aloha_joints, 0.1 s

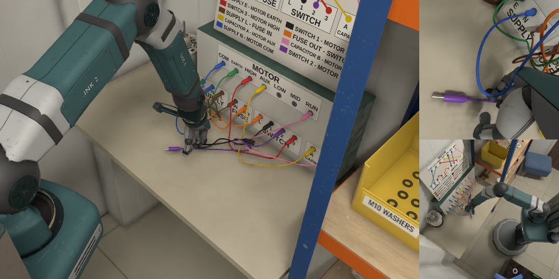R joints 13 65 91 6 0, 591 -110 807, -32 8 -94, 92 -22 -33, 14, tips 17 27 106, 17 67 108, 6 44 74. Torso joints 759. Base. Camera -256 -394 1717, 69 19 -70, 28 -96 1
[0.232, 1.142, 1.582, 0.104, 0.003, 0.14, 0.017, 0.027, 0.106, 0.017, 0.067, 0.108, 0.006, 0.044, 0.074, 0.759, 0.000, 0.000, 0.000]

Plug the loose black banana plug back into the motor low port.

[0.232, 1.152, 1.576, 0.097, 0.003, 0.15, 0.017, 0.026, 0.106, 0.017, 0.067, 0.108, 0.006, 0.044, 0.074, 0.759, 0.000, 0.000, 0.000]
